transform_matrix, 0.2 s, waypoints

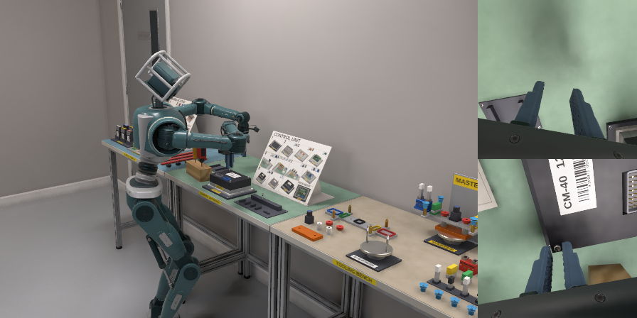R 383 27 99, 0 0 -100, -91 -41 0, 15. L 501 216 103, 1 -1 -100, -1 -100 1, 35. Base. Camera -132 -2459 880, 21 94 -28, 98 -22 0
right matrix: 0.408 -0.913 0.004 0.383 -0.913 -0.408 0.000 0.027 0.002 -0.003 -1.000 0.099; gripper: 0.015
left matrix: 1.000 -0.005 0.006 0.501 -0.005 -1.000 -0.009 0.216 0.006 0.009 -1.000 0.103; gripper: 0.035
base: 0.000 0.000 0.000

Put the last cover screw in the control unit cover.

right matrix: 0.402 -0.916 0.003 0.388 -0.916 -0.402 0.000 0.010 0.002 -0.003 -1.000 0.110; gripper: 0.023
left matrix: 1.000 -0.005 0.007 0.501 -0.005 -1.000 -0.009 0.216 0.007 0.009 -1.000 0.104
